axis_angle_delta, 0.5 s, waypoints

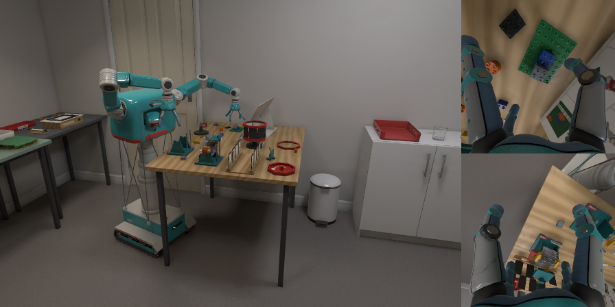R 436 -210 273, -1 0 -100, 0 100 0, 126, tips 0 -73 123, 72 0 123, 0 72 123, -72 0 123. L 347 653 103, 0 1 -100, 16 99 1, 105, tips 0 59 123, 97 0 108, 0 -59 123, -97 0 108. Base. Camera 1645 -1484 714, -50 80 -34, 85 53 0

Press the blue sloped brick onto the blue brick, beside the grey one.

right position: 0.0 0.1 0.0; rotation: 0.35 -0.80 0.49 0.3; thumb: 0.0 0.0 0.0; index: 0.0 0.0 0.0; middle: 0.0 0.0 0.0; ring: 0.0 0.0 0.0
left position: -0.5 -3.1 -0.3; rotation: 0.00 0.01 -1.00 44.8; gripper: 7.3; thumb: 0.0 -1.3 0.0; index: -0.1 0.0 0.1; middle: 0.0 2.2 -0.1; ring: 0.1 0.0 0.1
base: 0.0 0.0 0.0
